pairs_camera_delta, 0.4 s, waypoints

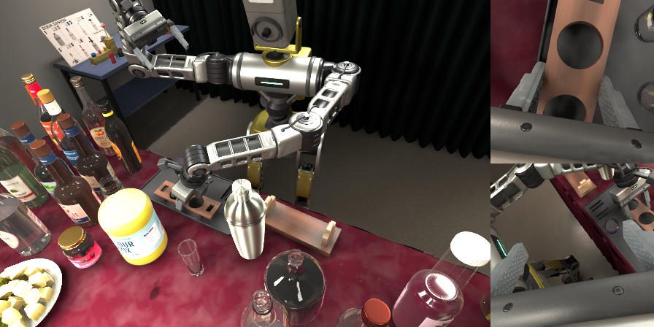R -219 -306 841, 64 77 -5, -75 61 -25, 110. L -175 105 889, -28 54 79, 50 -63 60, 58. Base. Camera 694, -9 -73 -68

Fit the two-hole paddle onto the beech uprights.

R: position x=+0 y=+0 z=+0 | L: position x=+6 y=-42 z=-38 rotation rx=+0.0 ry=-0.1 rz=+0.0 grip=-10 | base forward=+0 left=+0 turn_left=+0.0
